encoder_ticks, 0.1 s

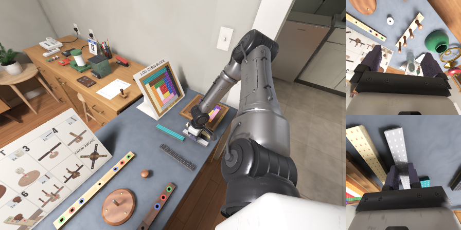R joints 22 107 -88 118 68 -26 51, 145 -572 25, 0 0 -100, 45 90 0, 24. L joints 97 23 -85 103 98 -96 80, 479 42 335, 0 0 -100, 0 100 0, 94. Torso joints 402. Base. Head -79 47. Camera 175 -78 711, 13 -67 -73, -98 -19 0
2303,3267,1048,3389,2822,1749,2632,24,3153,2315,1084,3217,3166,951,2958,94,402,0,0,2048,1151,2584

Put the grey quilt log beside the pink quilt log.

2308,3295,1058,3407,2854,1740,2603,0,3154,2315,1084,3216,3166,951,2958,94,401,0,0,2048,1151,2584
